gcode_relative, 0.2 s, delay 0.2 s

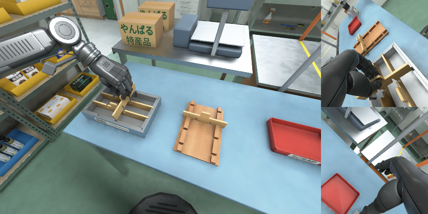R 399 -436 303, 0 0 -100, 100 0 0, 96, tips 15 -12 123, 21 106 124, 4 106 125, -13 107 122, -28 104 102. L 466 203 112, 9 -8 -99, 26 96 -5, 2, tips 16 -39 124, 21 -56 126, 5 -56 126, -13 -50 122, -27 -52 110. Base. Camera 162 11 449, 62 11 -78, 14 -99 -3

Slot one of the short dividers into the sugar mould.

T2 G91 G1 X-0.9 Y1.3 Z-3.9 A0.0 B0.0 C0.0 S0.5
